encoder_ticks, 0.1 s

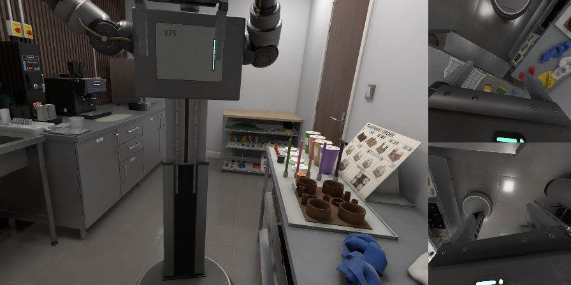R joints -9 125 11 117 -73 30 128, 373 -512 461, 0 0 -100, 0 -100 0, 110. L joints 138 -13 -132 78 -43 56 -172, 526 -35 502, 0 0 -100, 0 100 0, 110. Torso joints 903. Base. Camera 942 -43 463, -95 16 -27, 15 99 5
1940,3468,2173,3375,1222,2390,3501,110,3620,1900,548,2941,1559,2680,88,110,903,0,0,2048

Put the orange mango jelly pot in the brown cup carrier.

1941,3468,2174,3377,1222,2389,3504,110,3621,1903,550,2947,1559,2677,89,110,903,0,0,2126
